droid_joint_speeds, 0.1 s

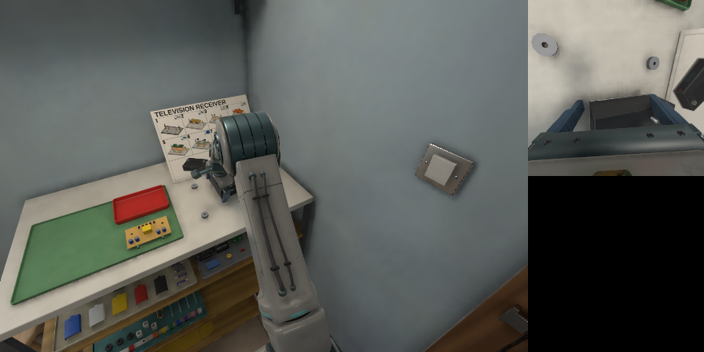R joints 9 39 -1 90 14 31 60, 703 -76 887, 38 6 -92, 91 15 38, 110. Torso joints 460. Base. Camera -1 108 1484, 69 -39 -61, -49 -87 0

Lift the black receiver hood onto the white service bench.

[-0.01, -0.06, -0.01, 0.13, 0.02, -0.22, 0.00, 0.00, 0.000, 0.000, 0.000, 0.00]
